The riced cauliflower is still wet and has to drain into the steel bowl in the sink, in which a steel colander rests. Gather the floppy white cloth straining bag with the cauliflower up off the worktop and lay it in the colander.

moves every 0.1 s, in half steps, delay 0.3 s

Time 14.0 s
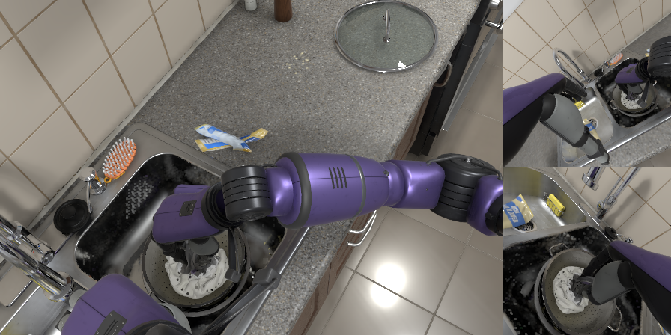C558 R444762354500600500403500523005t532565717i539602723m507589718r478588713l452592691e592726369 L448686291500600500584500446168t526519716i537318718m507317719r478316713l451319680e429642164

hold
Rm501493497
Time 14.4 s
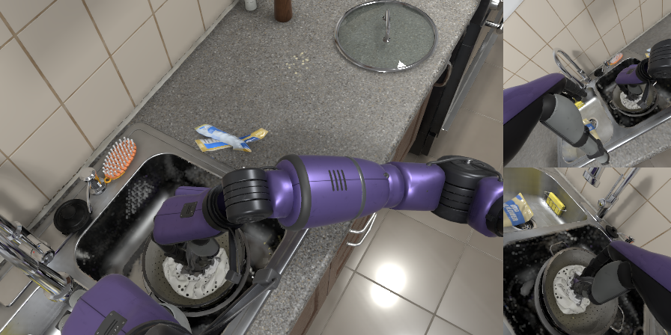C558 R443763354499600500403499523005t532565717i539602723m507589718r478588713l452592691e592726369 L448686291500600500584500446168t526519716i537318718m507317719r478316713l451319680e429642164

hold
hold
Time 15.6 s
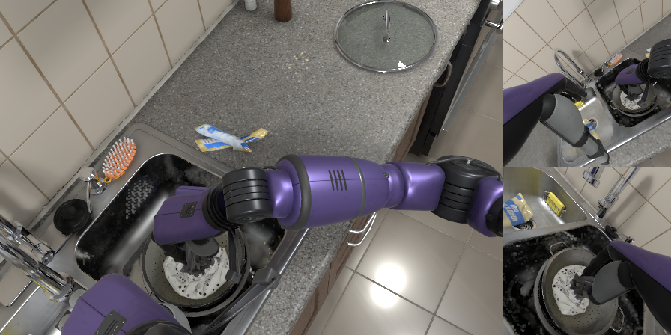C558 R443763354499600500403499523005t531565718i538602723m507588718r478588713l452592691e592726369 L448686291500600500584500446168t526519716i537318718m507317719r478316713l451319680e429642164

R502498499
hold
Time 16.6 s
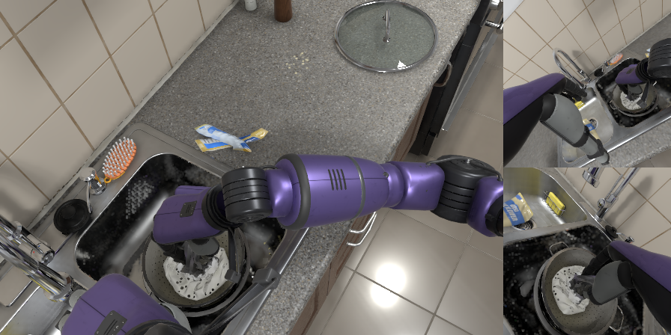C558 R443763354500600500403500523008t528565717i539604722m507594718r478596713l451599692e592726369 L448686291500600500584500446168t526519716i537318718m507317719r478316713l451319680e429642164

Rt500485501i499512499m500503500r500509500l501504499
hold
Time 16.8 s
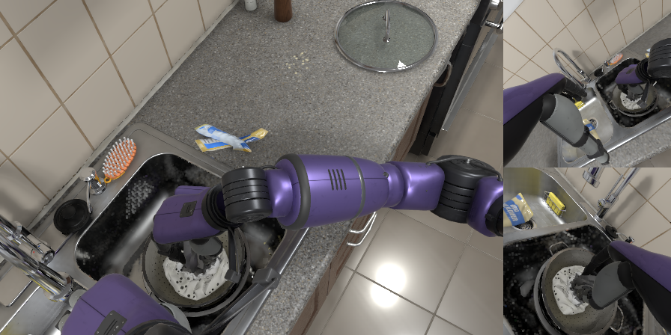C558 R443763354500600500403500523046t526547717i537618719m507620720r478615713l451623692e592726369 L448686291500600500584500446168t526519716i537318718m507317719r478316713l451319680e429642164

R503502498t501486500i500510499m500505500r500508500l500508500
R507504496t501478499i500517499m500513499r500515500l500516500
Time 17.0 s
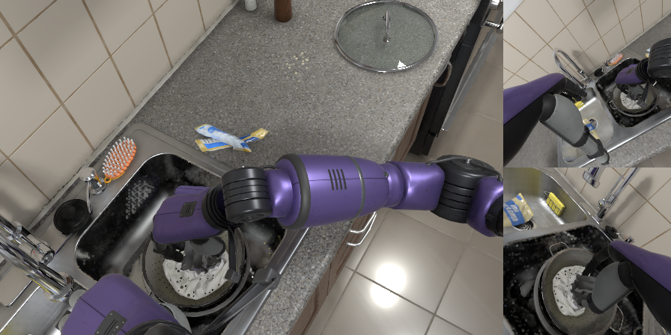C558 R443762354500600500403500523057t526541717i536624719m507624719r478620713l452625691e592726369 L448686291500600500584500446168t526519716i537318718m507317719r478316713l451319680e429642164

R509504496t501469498i500526499m500520500r500518500l499522499
R509500496t502463497i500533498m500522500r500524500l497532497
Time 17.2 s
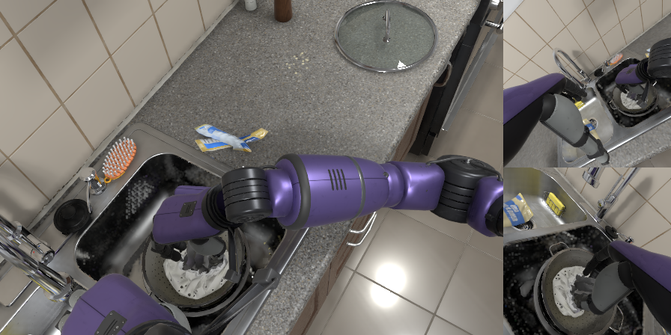C558 R443762354499600500403499523063t526537717i536628718m507623720r478624713l453627691e592726369 L448686291500600500584500446168t526519716i537318718m507317719r478316713l451319680e429642164

R509494499t502463497i501532498m500521500r500522500l499530495
R506492501t501473497i501523498m500514500l499522494
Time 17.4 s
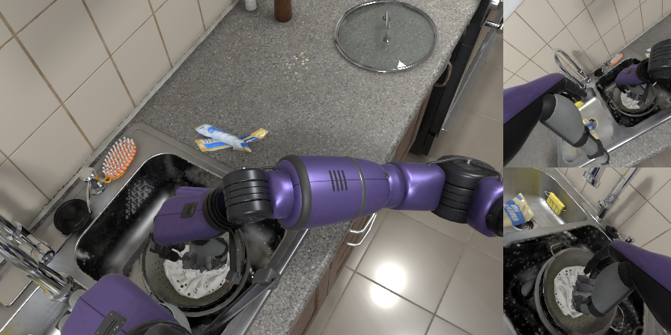C558 R444763354499600500403499523084t526526717i536639717m507632719r478634713l454636691e592726369 L448686291500600500584500446168t526519716i537318718m507317719r478316713l451319680e429642164

R506488501t504483498i501501502l499513495
R506484501t502498501i500486503l495507498
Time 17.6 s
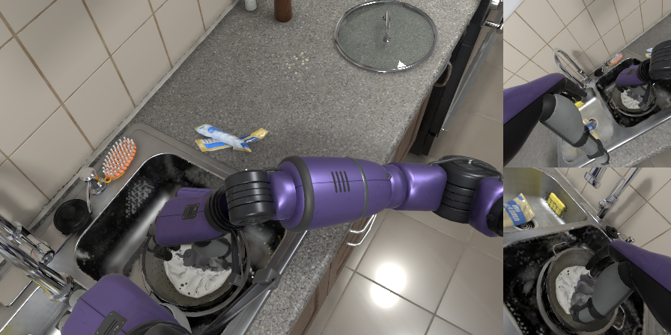C558 R445762353499600500403499523133t526500715i536667716m507651719r478653713l454657691e593727369 L448686291500600500584500446168t526519716i537318718m507317719r478316713l451319680e429642164

R507478503t502504502i500483503l495503499
R506472506t501506502l495501500
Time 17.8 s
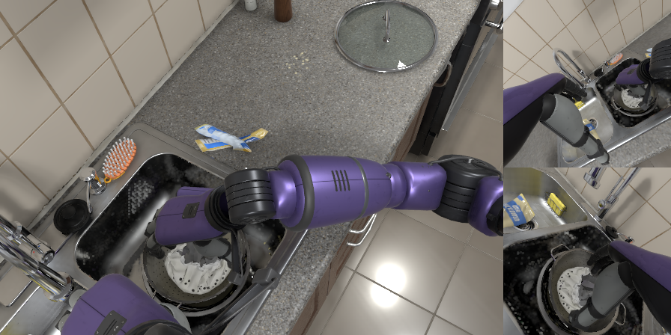C558 R445762353500600500403500523143t524497715i537675716m507657719r478658713l457660689e593726370 L448686291500600500584500446168t526519716i537318718m507317719r478316713l451319680e429642164

R504466514t500507501i500496501
R506458524t500506501
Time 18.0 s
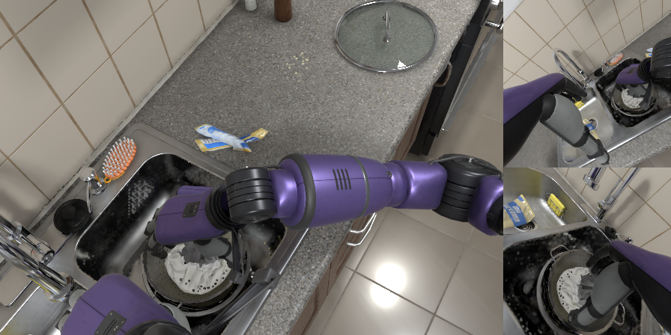C558 R445760353499600500403499523137t526497716i537664718m507657719r478659713l456661689e593726370 L448686291500600500584500446168t526519716i537318718m507317719r478316713l451319680e429642164

R510450534t500505501i500497501m500499500
R514444543t500501500i500499500m500500499
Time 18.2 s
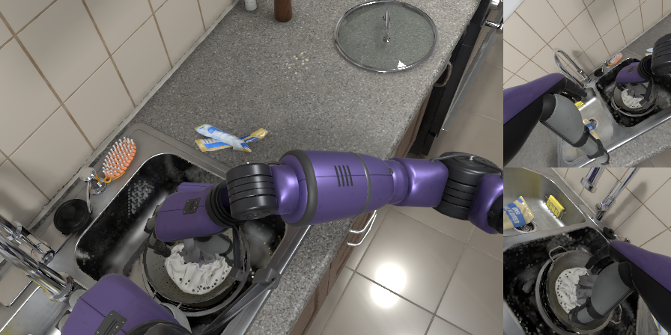C558 R446757354499600500403499523131t526501718i537658719m507657719r478659713l452662689e593725370 L448686291500600500584500446168t526519716i537318718m507317719r478316713l451319680e429642164

R518438550t500502500i500498500m500499500
R527428552t500508500i500496500m500498500
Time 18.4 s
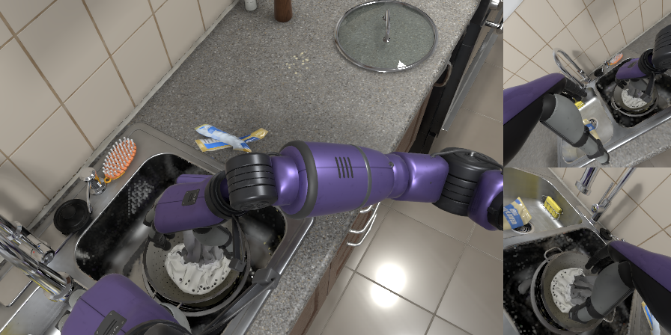C558 R446751358499600500403499523126t527505718i537657720m507657719r478659713l452662689e593721372 L448686291500600500584500446168t526519716i537318718m507317719r478316713l451319680e429642164

R538422547t500499500i500501500m500501501
R548418540t500498499m500501500
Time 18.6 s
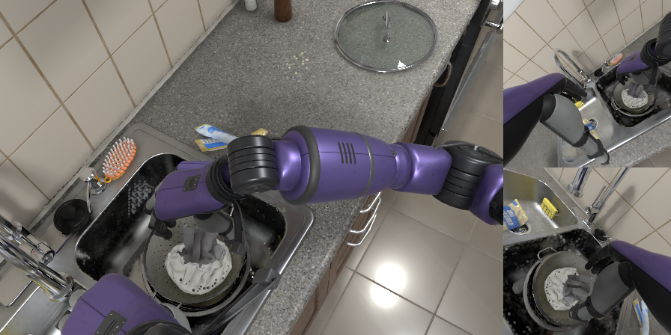C558 R448747362500600500403500523124t527506718i537656720m507657719r478659713l452661689e593720374 L448686291500600500584500446168t526519716i537318718m507317719r478316713l451319680e429642164

R555420536
R557422529501500497500e511460521
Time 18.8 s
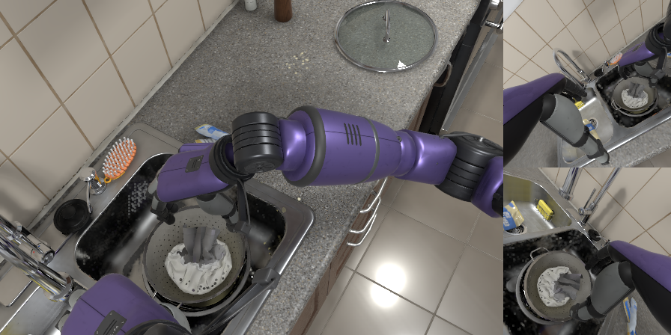C558 R451739368499600500403499523119t527510718i537654720m507656719r478659713l452661689e595716376 L448686291500600500584500446168t526519716i537318718m507317719r478316713l451319680e429642164

R556428523i500501500
R549440521
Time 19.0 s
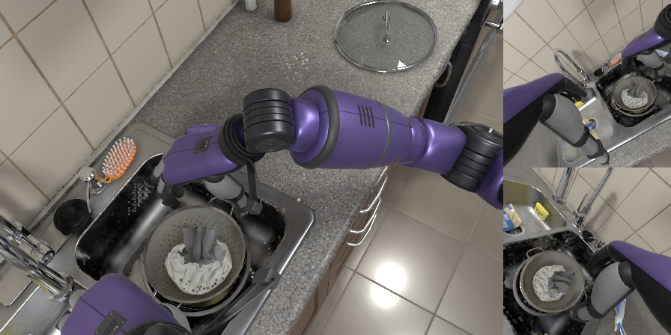C558 R456730373499600500403499523124t527507718i537657720m507657719r478659713l452661689e598712379 L448686291500600500584500446168t526519716i537318718m507317719r478316713l451319680e429642164

R538452514
R528468510
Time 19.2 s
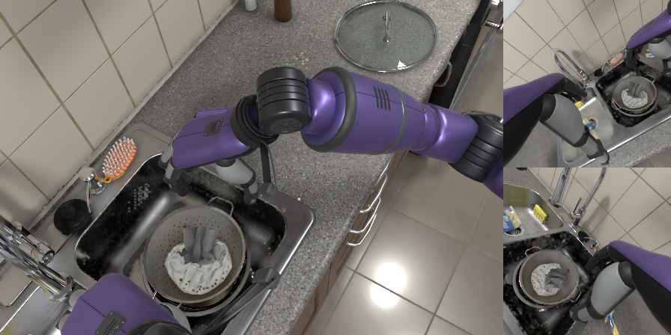C558 R464720377498600501403498523125t527506717i537657720m507657719r478659713l452661689e603707384 L448686291500600500584500446168t526519716i537318718m507317719r478316713l451319680e429642164

R517480504
R508490502
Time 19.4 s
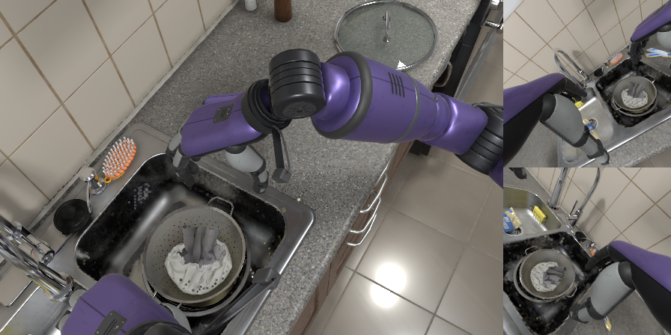C558 R467716378498600501403498523125t527506717i537657720m507657719r478659713l452661689e605705385 L448686291500600500584500446168t526519716i537318718m507317719r478316713l451319680e429642164

hold
hold
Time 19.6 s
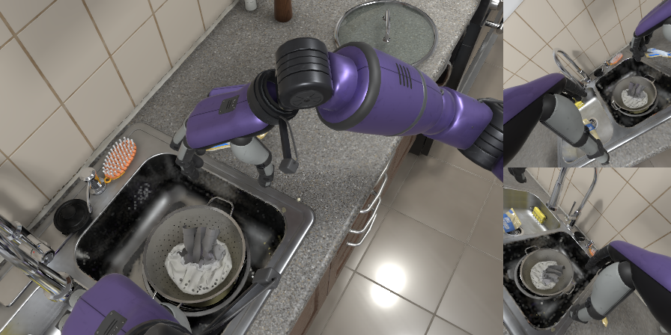C558 R470713379499600500403499523125t527506717i537657720m507657719r478659713l452661689e606703386 L448686291500600500584500446168t526519716i537318718m507317719r478316713l451319680e429642164

hold
hold
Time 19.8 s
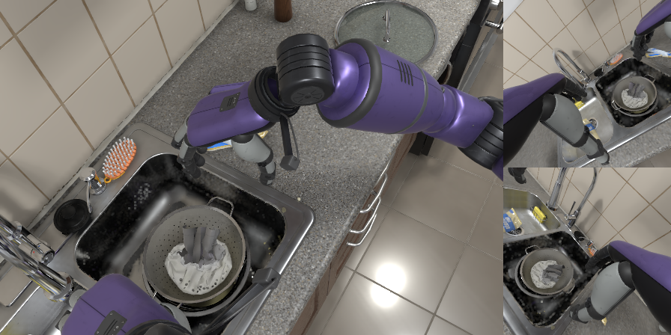C558 R470712380500600500403500523125t527506717i537657720m507657719r478659713l452661689e606703386 L448686291500600500584500446168t526519716i537318718m507317719r478316713l451319680e429642164

R501496497
hold
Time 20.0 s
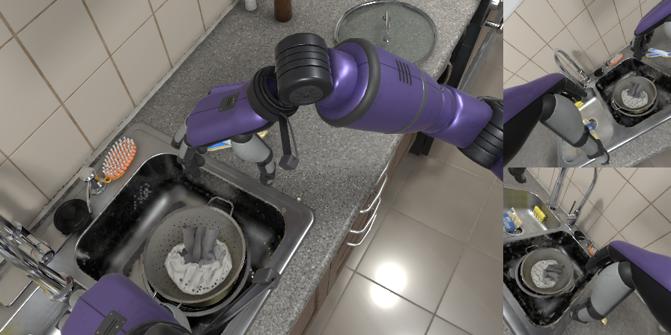C558 R470712380500600500403500523125t527506717i537657720m507657719r478659713l452661689e606703386 L448686291500600500584500446168t526519716i537318718m507317719r478316713l451319680e429642164

R501498497
R501498497
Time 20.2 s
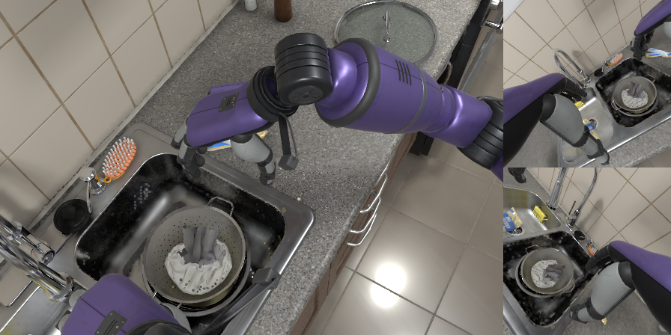C558 R470712380500600500403500523125t527506717i537657720m507657719r478659713l452661689e606703386 L448686291500600500584500446168t526519716i537318718m507317719r478316713l451319680e429642164

hold
hold
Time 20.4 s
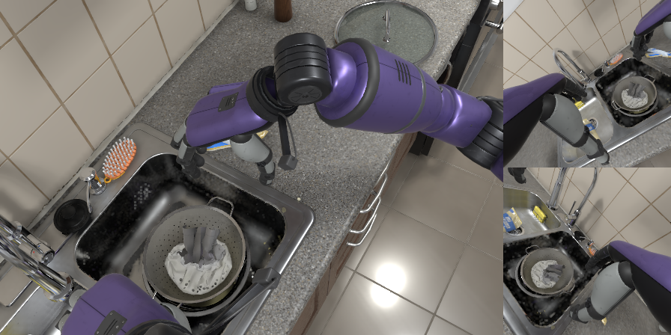C558 R470712379500600500403500523125t527506717i537657720m507657719r478659713l452661689e605702386 L448686291500600500584500446168t526519716i537318718m507317719r478316713l451319680e429642164

hold
hold
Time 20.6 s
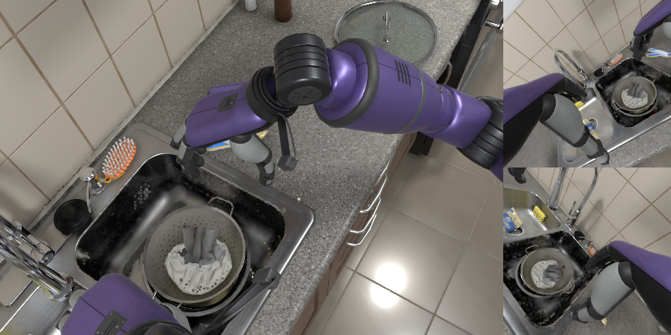C558 R470712379500600500403500523125t527506717i537657720m507657719r478659713l452661689e605702386 L448686291500600500584500446168t526519716i537318718m507317719r478316713l451319680e429642164

hold
hold
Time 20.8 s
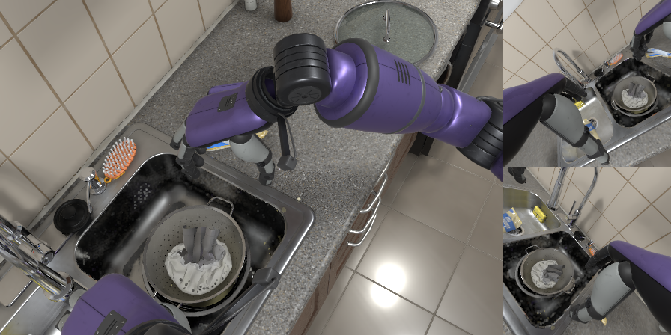C558 R470712379500600500403500523125t527506717i537657720m507657719r478659713l452661689e605702386 L448686291500600500584500446168t526519716i537318718m507317719r478316713l451319680e429642164

hold
hold
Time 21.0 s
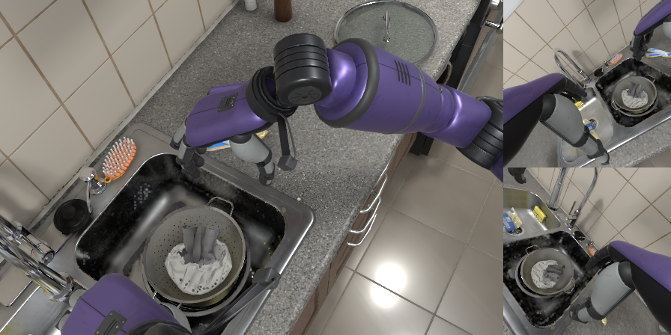C558 R470712379500600500403500523125t527506717i537657720m507657719r478659713l452661689e605702386 L448686291500600500584500446168t526519716i537318718m507317719r478316713l451319680e429642164

hold
hold
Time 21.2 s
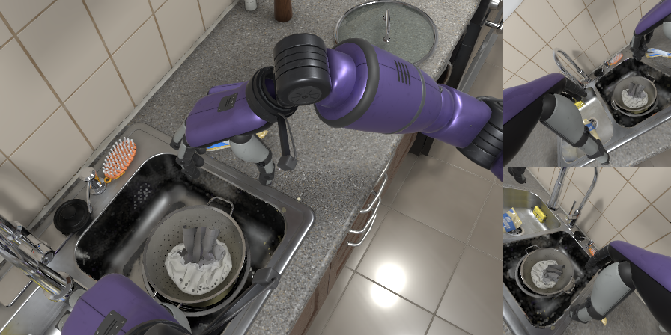C558 R470712379500600500403500523125t527506717i537657720m507657719r478659713l452661689e605702386 L448686291500600500584500446168t526519716i537318718m507317719r478316713l451319680e429642164

hold
hold
